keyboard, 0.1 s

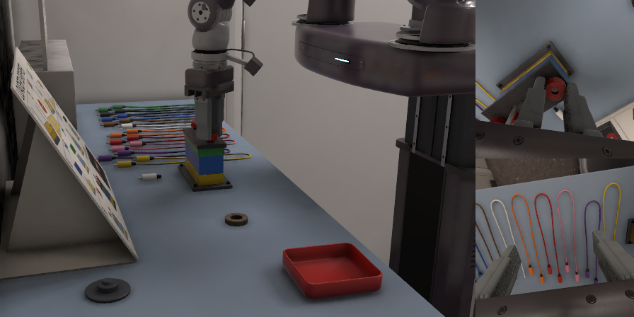R -56 205 1493, 0 100 0, 33 0 -94, 94. L -50 301 1152, -1 100 0, -53 0 -85, 27. Base. Camera 1264, 0 29 96, 100 -1 0

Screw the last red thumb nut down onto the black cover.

L> e12 x4
